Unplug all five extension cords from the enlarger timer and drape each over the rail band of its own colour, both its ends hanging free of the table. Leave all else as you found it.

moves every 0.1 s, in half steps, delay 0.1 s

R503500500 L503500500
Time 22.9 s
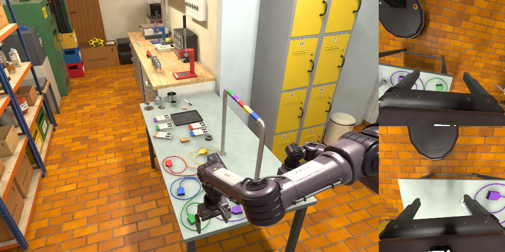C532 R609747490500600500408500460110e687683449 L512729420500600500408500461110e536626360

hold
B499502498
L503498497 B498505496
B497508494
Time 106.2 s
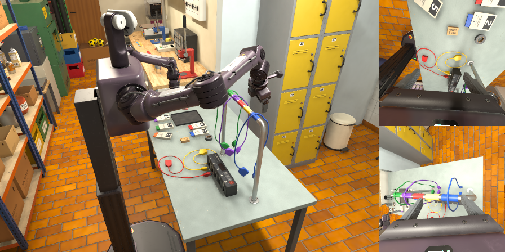C532 R568643519515588545534538414103e509587434 L470707631511593465595500531110e394616640

R451502483511496512500
R474502493
hold
R497502500
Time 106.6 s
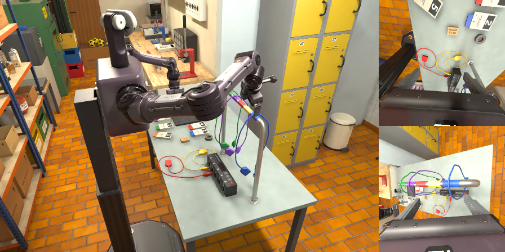C532 R559643516508586551533546418110e505591423 L470707631511593465595500531110e394616640

hold
hold
hold
hold
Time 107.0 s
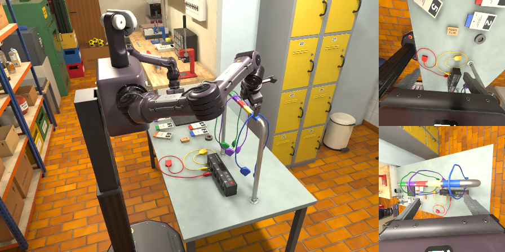C532 R559643516508586551533546418110e505591423 L470707631511593465595500531110e394616640

hold
R485504484500506506500
R468512467501514511500 L498502499500500500496
R448520447500524516500 L502512494500492503500
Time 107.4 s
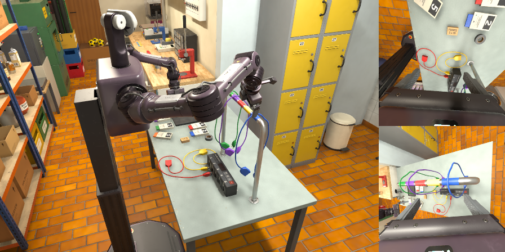C532 R556644513507586551527547416110e504592420 L470707631511593465595500531110e394616640

R433526428500530521500 L509524489502482507487
R424530417499536526500 L516540485505472512500
R419534410499540528500 L523556480507462517489
R423542408498540530500 L528568480505452518500
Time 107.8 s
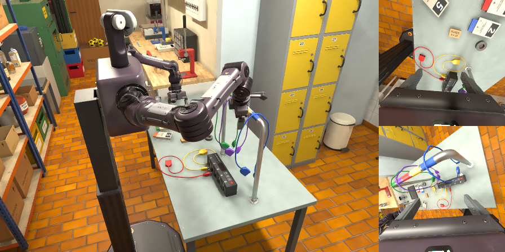C532 R542650498505587549499549413110e496598408 L473714629510594468588506546090e397618640

R432548408495542530500 L531572480507448519488
R447558408495542530500 L531574480510446519500e555534498
R463566409495542530500 L534574479510446516489
R477576411493542529500 L534574479511444515500
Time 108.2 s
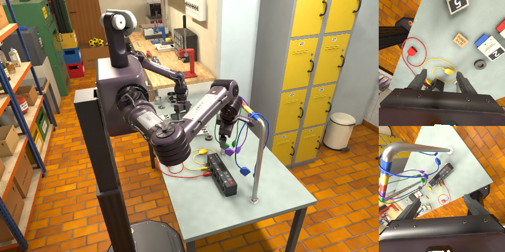C532 R529661478501589546461542418110e480607394 L480730624507597477561514578067e409626641

R492584413493542529500 L530576478511444515489
R504590413492542527500 L531574480511446512500
R512592417490542526500 L533574478511444509489
R515592417490542526500 L533576478511444509500
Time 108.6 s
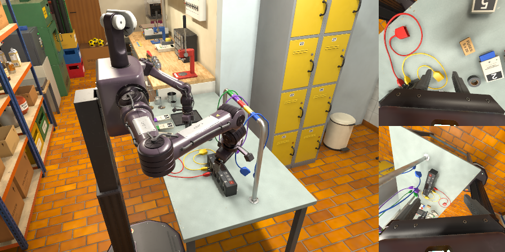C532 R528680459495591542429526435110e470613389 L487747619504599487522512597045e422636637

R515592417490540526500 L531574480511446509492
R514586424490538523500 L528566480512450508500
R512574436490534518500 L523558483512456505496
R508556451492526512500 L518542489509466502500
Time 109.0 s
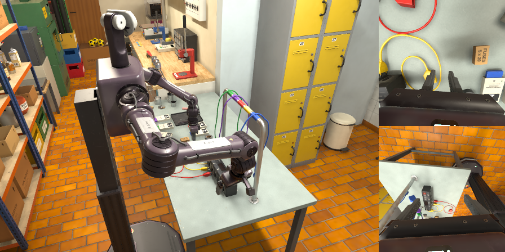C532 R531700442490592538409506459110e472614390 L495763615500600497481503598028e434649628

R504536469495516509500 L511528494506478500500e524516479
R500516484496508505500 L504514495503490500500
R498504496
hold
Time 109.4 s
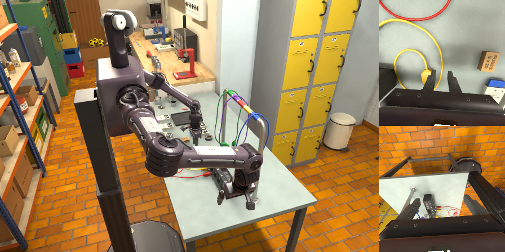C532 R533707436488593536405500469110e475614391 L497768613499600500467500595028e439653623

hold
hold
hold
R499500504 L499500502
hold
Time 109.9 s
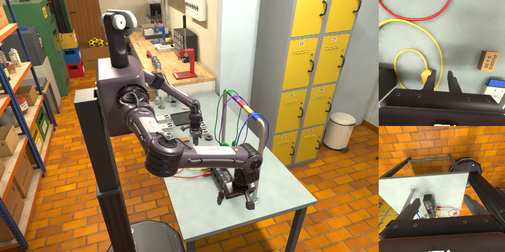C532 R533707436488593536405500469110e475614391 L497768613500600500468500595028e439653623

hold
L499500502
hold
L497504500
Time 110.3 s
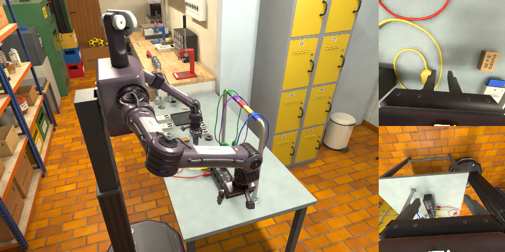C532 R533707436488593535405500469110e475614391 L497768614500600500468500595028e439653623

L497520500500494500500
L496538502500488500500
L496542502498488499500
L497538503500492500500
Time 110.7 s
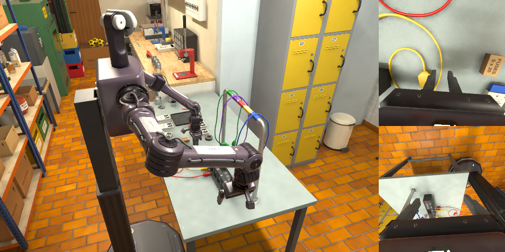C532 R533707436488593535405500469110e475614391 L497773614499600500462500593028e440655621

L497534500
L498530499
L499518502
hold
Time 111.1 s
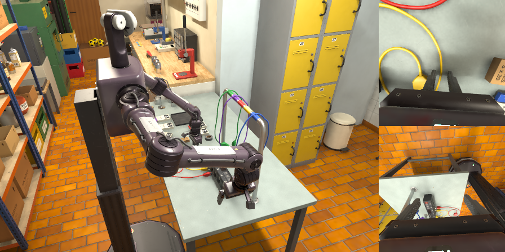C532 R533707436488593535405500469110e475614391 L497781614499600500460500592028e443660615

hold
L498500499500500497472
hold
L497500500500498500500
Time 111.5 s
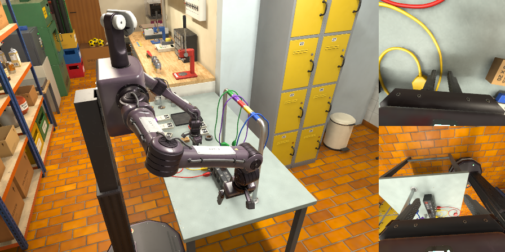C532 R533707436488593536405500469110e475614391 L497781614500600500460500592028e442660615

hold
hold
hold
hold
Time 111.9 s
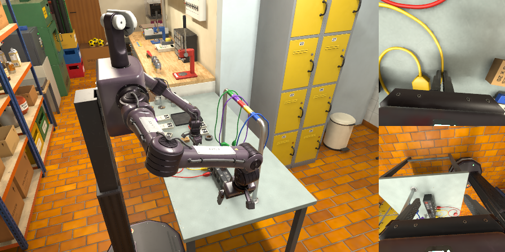C532 R533707436488593536405500469110e475614391 L497781614500600500459500591005e442660615

hold
L499484502
L497466500500502500500
L497446497500504500500
L498428493498510499500
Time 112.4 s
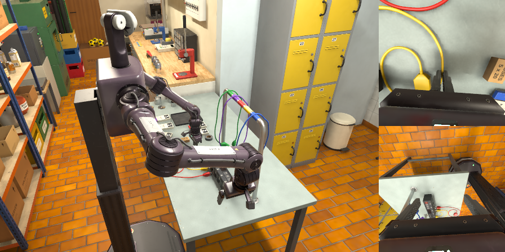C532 R533707436488593536405500469110e475614391 L497777614500600500460500592005e441658618

L498410485494524498500e475450547
L493396475491536498500e473442548
L491384468490546496500
L489380464490552494500
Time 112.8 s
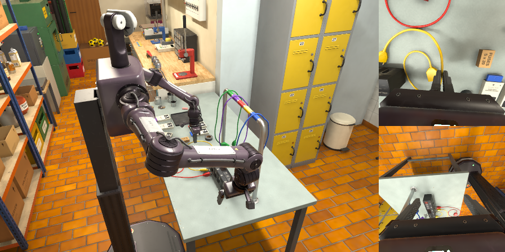C532 R533707436488593536405500469110e475614391 L496757611501600497476503597005e434648628

L491378462488552492500
L491378462489552491500
L493378462489554488500
L495378461491554486500
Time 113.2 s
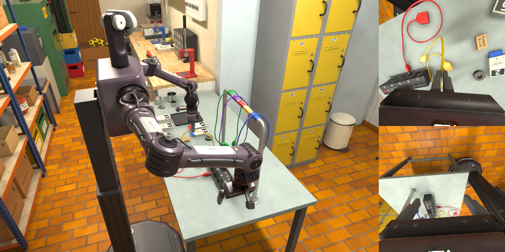C532 R533707436488593536405500469110e475615391 L494730603505599488516511598005e426636636

L497376458492552482500e475452516
L497378455490552478500
L500378452491552474500
L503380452494550471500
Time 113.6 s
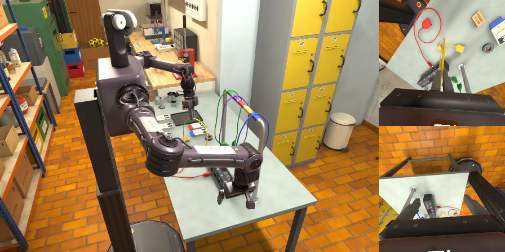C532 R533707436488593536405500469110e475614391 L494703594512597479555511583005e420626640

L504378450495550466500
L505380449496550465500
L507380447499548462500
L508380446502546459500
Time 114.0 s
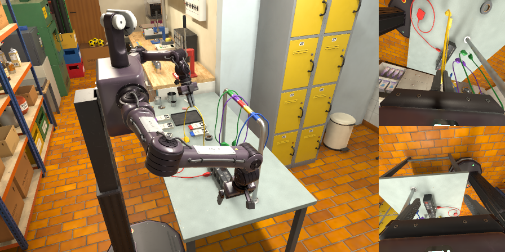C532 R533707436488593536405500469110e475614391 L495676583526591468583496555005e414619641

L511380445504544459500
L515382447509544460500e515474498
L521384443514542459500
L523386440517540459500
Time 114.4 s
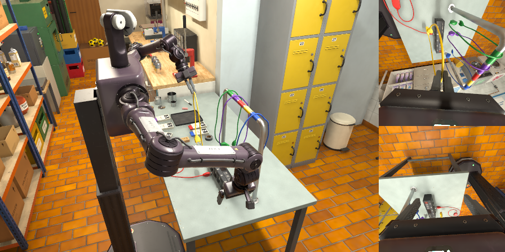C532 R533707436488593535405500469110e475614391 L497649571541582460591466523005e414614641

L529388440522540460500e558450492
L532390440524538460500e550422483
L533392438529534461500e551408473
L536392438533532462500e550404464
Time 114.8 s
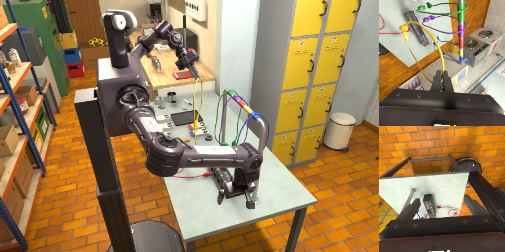C532 R533707436488593535405500469110e475615391 L504624557552575459578439488005e427602639

L539392438535532464500e541400453
L539394438535532464500e529400446
L539394438537532464500e523406440
L537394440537530464500e524418433
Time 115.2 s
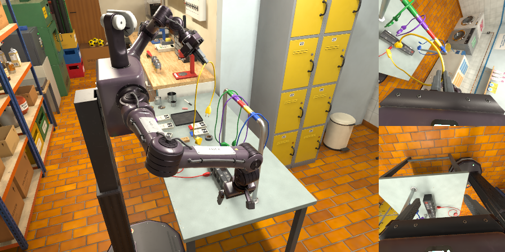C532 R533707436488593536405500469110e475614391 L513600543562569463552428453005e436580628

L535400443538528466500e523430432
L531408447535524469500e516438434
L526422456530520475500
L520436465524516479500
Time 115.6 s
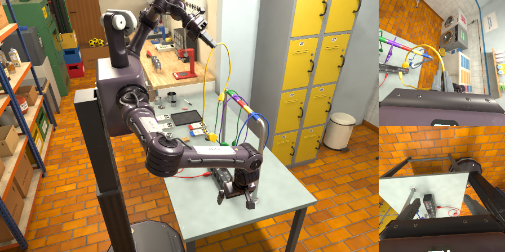C532 R533707436488593536405500469110e475614391 L522578530571562468521437425005e441563613

L514454475517512483500
L508470485512508489500
L502484494
hold
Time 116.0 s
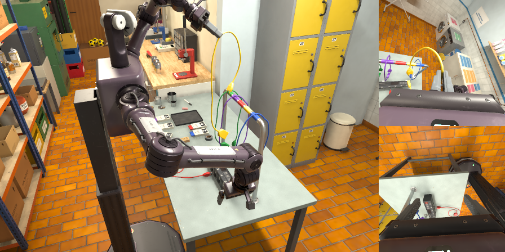C532 R533707436488593536405500469110e475614391 L526567523575558469506447415005e442556604

hold
hold
hold
L495498503
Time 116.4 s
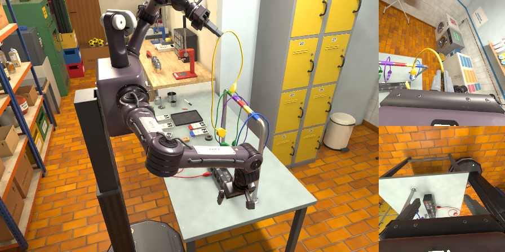C532 R533707436488593536405500469110e475614391 L526566523576558469506448415005e442556604

L492500503
hold
hold
hold
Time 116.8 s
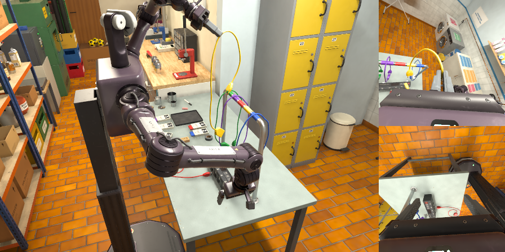C532 R533707436488593536405500469110e475614391 L526567523576558469506448415005e441556604

L515498508501500498500
L533498513
L554500521500500497500
L573502527500498494500
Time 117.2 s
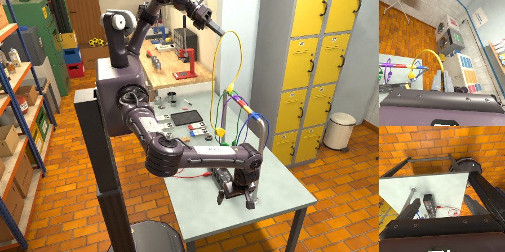C532 R533707436488593536405500469110e475614391 L529566525576558470506448415005e443557604

L587500531501498493500
L594500535e528508480
L597502535501498496500e532508475
L597506535501498493500e537512474
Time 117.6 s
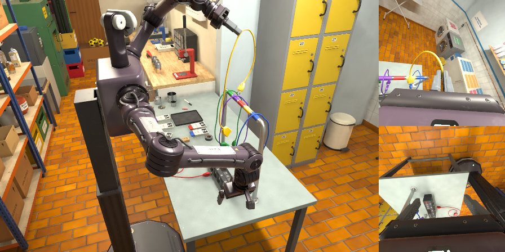C532 R533707436488593535405500469110e475614391 L549567531578556471505448414005e449559601

L593524534503498497500
L586546533504498501500
L564570524503498505500
L541592517505500510500
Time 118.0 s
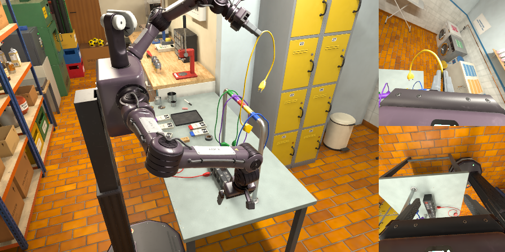C532 R533707436488593536405500469110e475615391 L571572538578556473506450413005e458562594

L522604511505500512500
L510610506505500515500
L506610505505500515500
L506610505505500515500
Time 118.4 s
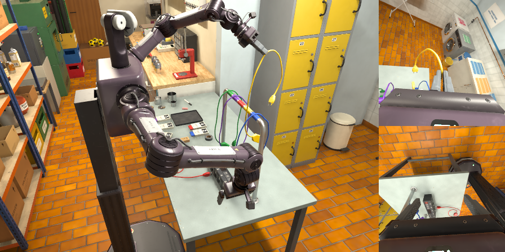C532 R533707436488593536405500469110e475615391 L578595540573564475510454412005e465570594

L506610505507500517500
L506610505507498517500e526530486
L505610504505498515500e526530483
L505610504507500514500
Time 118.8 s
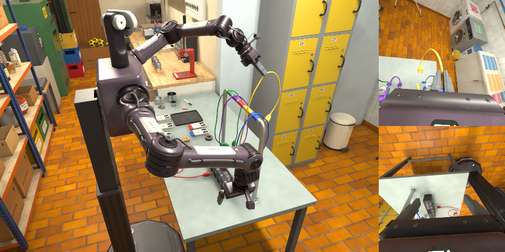C532 R533707436488593536405500469110e475614391 L580620541564574479516460410005e471577592

L505608507507500514500
L506606508505500515500
L505596504504500514500
L503580503504500511500
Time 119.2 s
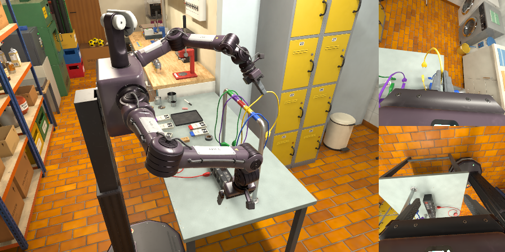C532 R533707436488593536405500469110e475614391 L582647542553583483521467408005e478588586

L502560504505500507500
L500540503503500505525
L497520503
hold
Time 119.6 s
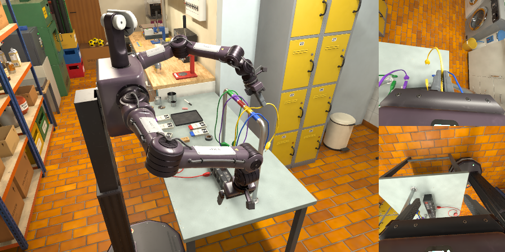C532 R533707436488593536405500469110e475614391 L583659542548586485523471407005e480593582

hold
hold
hold
hold
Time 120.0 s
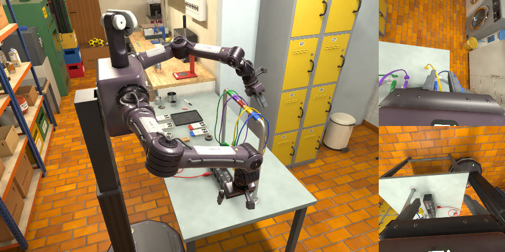C532 R533707436488593536405500469110e475614391 L583659542548586485523471407030e480593582

hold
hold
L493484502499500502503
L489466498496500502508
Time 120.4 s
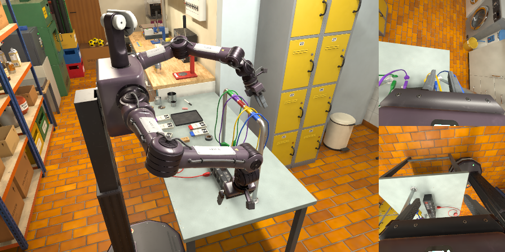C532 R533707436488593536405500469110e475614391 L583659542548586485523471407030e480593582

L481446497492502503500
L472434499489504506530
L448444505486504507500
L424464510486504507540
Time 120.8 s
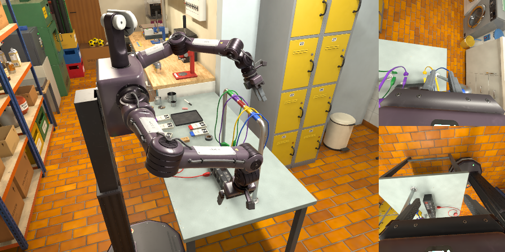C532 R533707436488593536405500469110e475614391 L580648542546587480523467408037e478588584

L411480520486504507532
L408494520486504507536e453496587
L412502518488504508500
L420502515491504508516
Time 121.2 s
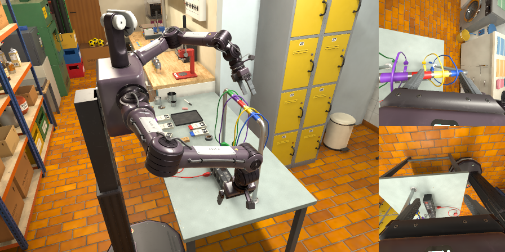C532 R533707436488593536405500469110e475614391 L563643545541586470522458412094e469585603

L438502510492502506500
L457502507493502505500
L476504506
hold
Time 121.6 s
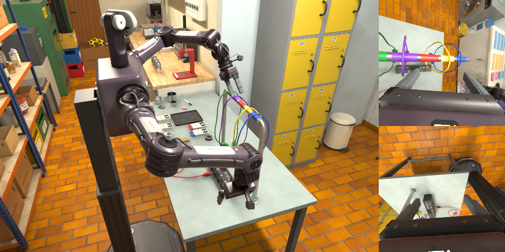C532 R533707436488593536405500469110e475614391 L549643547537585463522454414110e461587614

L497500500
hold
hold
hold
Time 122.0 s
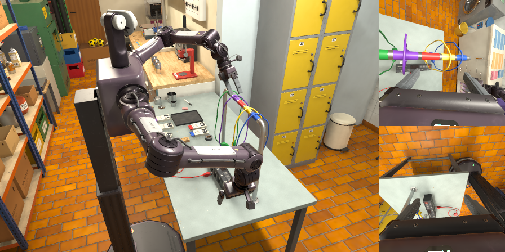C532 R533707436488593536405500469110e475614391 L549643547536586463522454414110e461587615

hold
hold
L478506504501504498496
L455514508504510498488
